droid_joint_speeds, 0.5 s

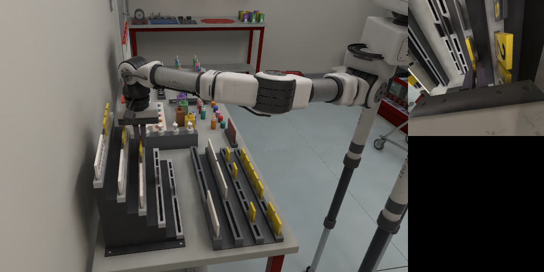R joints -40 99 96 65 79 88 53, 879 86 150, 0 0 -100, 98 22 0, 5. Torso joints 665. Base. Camera 661 870 656, 3 -86 -52, -100 -5 3

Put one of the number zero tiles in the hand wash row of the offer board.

[0.00, -0.01, 0.00, 0.00, 0.00, -0.01, 0.00, 0.78, 0.000, 0.000, 0.000, 0.000]
